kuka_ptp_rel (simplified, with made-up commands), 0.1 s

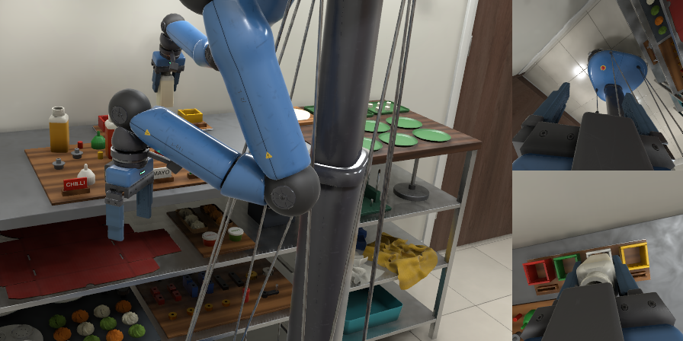R joints 39 41 59 -1 -80 4, 592 -635 134, 25 -23 -94, -68 -73 0, 52. L joints 0 -33 145 0 -112 0, 222 215 114, 0 0 -100, 0 -100 0, 94. Torso joints 753. Base. Camera -330 1157 673, 29 -88 -38, -94 -34 7

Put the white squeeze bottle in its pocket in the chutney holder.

R: PTP_REL {A1 0.02, A2 0.08, A3 -0.40, A4 0.02, A5 0.29, A6 -0.01}
R: GRIP(47.8)
L: PTP_REL {A1 -0.18, A2 0.05, A3 -0.01, A4 -0.03, A5 -0.05, A6 0.17}
